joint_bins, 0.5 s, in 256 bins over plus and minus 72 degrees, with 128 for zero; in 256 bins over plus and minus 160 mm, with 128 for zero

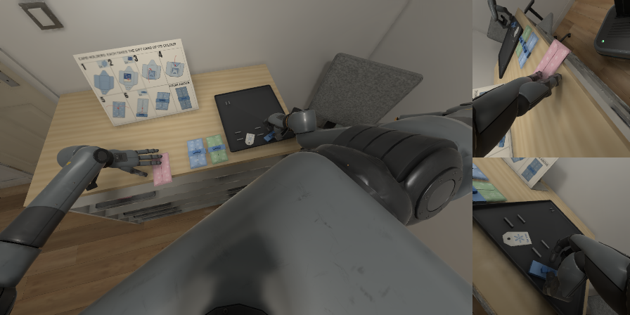R joints -41 77 -14 116 0 -25 78, 360 -443 888, 0 -1 -100, 99 -16 1, 9, tips 17 29 108, 25 64 109, 6 44 75, -13 40 67. L joints 41 41 -57 83 74 -53 -77, 600 130 874, 40 12 -91, 27 93 24, 49, tips 71 -87 87, 34 -149 88, 6 -157 97, -22 -148 92. Torso joints 795. Base. Camera 100 -39 1529, 36 -27 -89, -61 -79 0

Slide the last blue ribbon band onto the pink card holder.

131 125 124 124 128 131 126 23 128 128 128 128 128 128 128 128 128 128 128 128 128 128 128 127 128 128 128 125 128 128 128 128 128 128 128 128 128 128 128 128 128 128 128 128
